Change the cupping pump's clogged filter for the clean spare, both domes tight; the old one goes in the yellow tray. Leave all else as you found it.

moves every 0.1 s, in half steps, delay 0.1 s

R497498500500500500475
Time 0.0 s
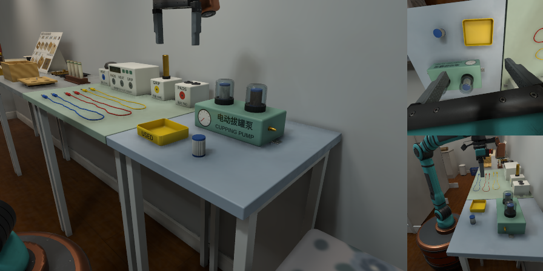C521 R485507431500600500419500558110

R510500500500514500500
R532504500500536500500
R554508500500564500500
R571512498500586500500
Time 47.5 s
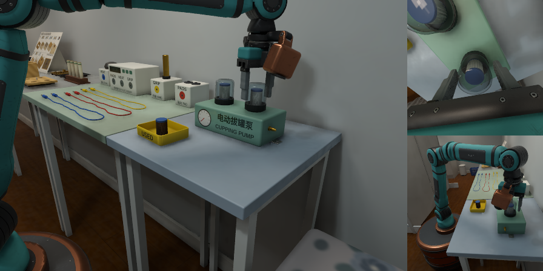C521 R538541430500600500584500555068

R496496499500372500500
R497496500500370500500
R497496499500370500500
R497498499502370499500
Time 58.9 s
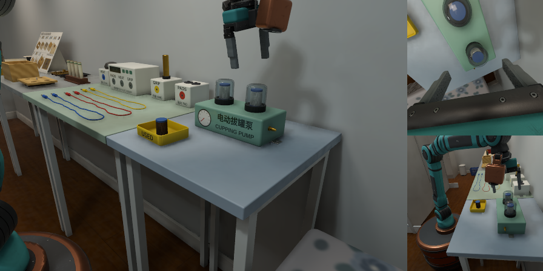C521 R532517428522598504572481566101

R432486486469390443500
R425488485464398442500
R418488483461408444500
R425490485464430455500
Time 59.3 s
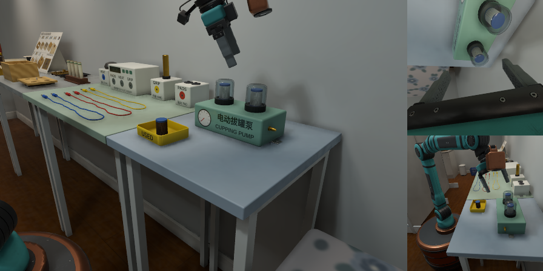C521 R520515426548587510510484598101

R438492488473450469500
R465496491484472484500
R482498495
hold
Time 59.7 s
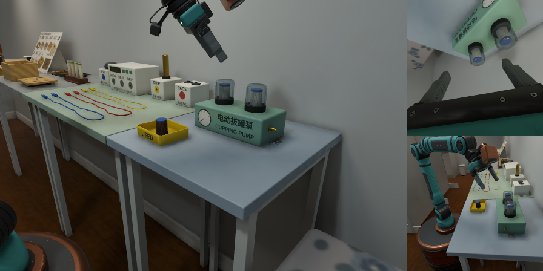C521 R511514424560579512480500598101

hold
hold
hold
hold
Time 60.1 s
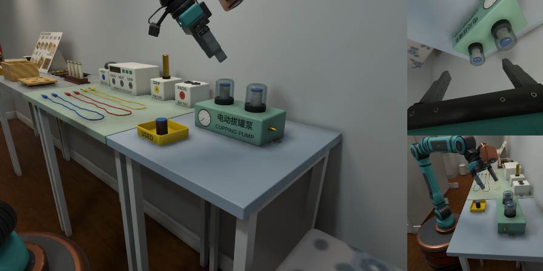C521 R511514424560579513479500598101

hold
hold
hold
hold
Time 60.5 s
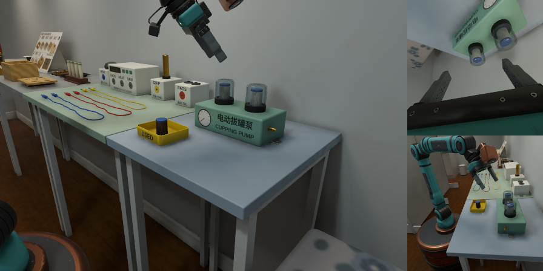C521 R511514424560579513480500598101

done
